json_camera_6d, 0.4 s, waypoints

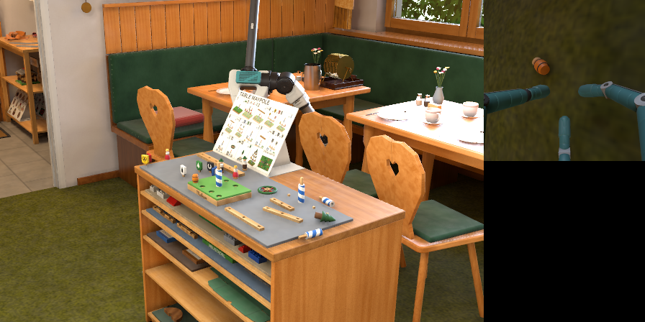R 429 306 3992, -12 47 87, 13 88 -45, 42, tips 0 -28 199, 24 13 199, -23 14 199. Base. Camera 1628, 0 -95 -32
{"arm": {"position": [0.429, 0.306, 3.992], "rotation": [0.984, -0.056, 0.169, 0.128, 0.882, -0.454], "gripper": 0.042, "thumb": [0.000, -0.028, 0.199], "index": [0.024, 0.013, 0.199], "middle": [-0.023, 0.014, 0.199]}, "base": [0.000, 0.000, 0.000]}

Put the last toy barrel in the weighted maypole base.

{"arm": {"position": [0.417, 0.288, 4.069], "rotation": [0.984, -0.056, 0.170, 0.125, 0.893, -0.432], "gripper": 0.042, "thumb": [0.000, -0.028, 0.199], "index": [0.024, 0.014, 0.199], "middle": [-0.023, 0.014, 0.199]}, "base": [0.000, 0.000, 0.000]}
